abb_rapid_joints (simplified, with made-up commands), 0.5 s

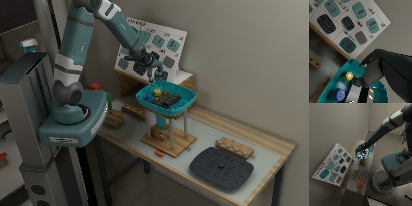R joints -59 21 127 -6 -1, 303 426 313, 2 0 -100, 50 86 1, 25, tips 15 19 124, 14 75 126, 7 43 73. Torso joints 716. Base. Camera 659 -1098 1194, -20 82 -54, 98 19 -7
MoveAbsJ [-58.6,21.1,127.3,-5.9,-1.4], v10, fine, tool0;
g_MoveTo 25.2;
Set_thumb [14.8,18.8,124.3];
Set_index [14.5,74.9,125.6];
Set_middle [6.6,43.1,72.7];
Set_torso [715.6];
Set_base [0.0,0.0,0.0];

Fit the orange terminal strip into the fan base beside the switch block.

MoveAbsJ [-58.8,18.7,127.9,-5.5,-4.9], v30, fine, tool0;
g_MoveTo 39.1;
Set_thumb [14.8,8.8,124.3];
Set_index [14.5,83.9,125.6];
Set_middle [6.6,43.5,74.0];
